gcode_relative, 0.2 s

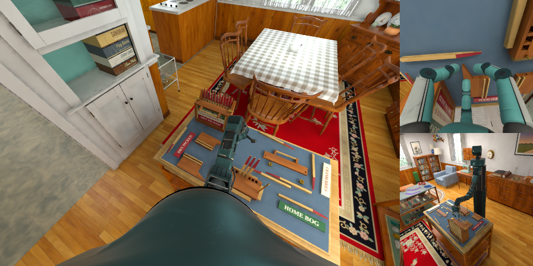R 567 -189 957, 7 13 -99, -41 91 9, 32, tips 0 -25 153, 21 12 153, -21 12 153. Base. Camera 104 1 1679, 59 1 -81, 1 -100 0

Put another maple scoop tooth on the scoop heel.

G91 G1 X-1.1 Y-6.3 Z-27.6 A-2.9 B1.6 C2.6 S32.8
